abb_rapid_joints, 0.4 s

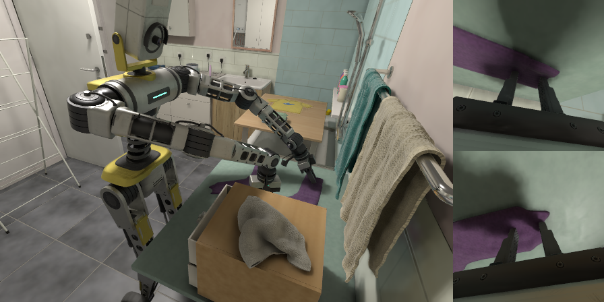R joints 78 -16 -120 39 -76 65 -63, 492 76 836, 0 0 -100, -89 -45 0, 36. L joints 76 30 -118 43 -94 27 -145, 668 340 838, 55 6 -83, -12 99 0, 35. Torso joints 480. Base. Camera 603 -630 1466, -31 81 -50, 92 38 4
T_ROB_R: MoveAbsJ [77.9,-15.6,-119.6,38.7,-76.4,64.7,-62.6], vmax, fine, tool0;
T_ROB_R: g_MoveTo 36.0;
T_ROB_L: MoveAbsJ [76.0,29.7,-117.9,42.9,-93.6,26.7,-145.5], vmax, fine, tool0;
T_ROB_L: g_MoveTo 35.1;
Set_torso [479.9];
Set_base [0.0,0.0,0.0];

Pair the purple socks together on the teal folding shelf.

T_ROB_R: MoveAbsJ [76.6,-16.0,-119.8,36.9,-76.7,64.1,-63.6], vmax, fine, tool0;
T_ROB_R: g_MoveTo 14.6;
T_ROB_L: MoveAbsJ [74.4,28.5,-116.8,40.1,-91.9,26.3,-148.0], vmax, fine, tool0;
T_ROB_L: g_MoveTo 18.0;
Set_base [-0.2,0.0,0.0];
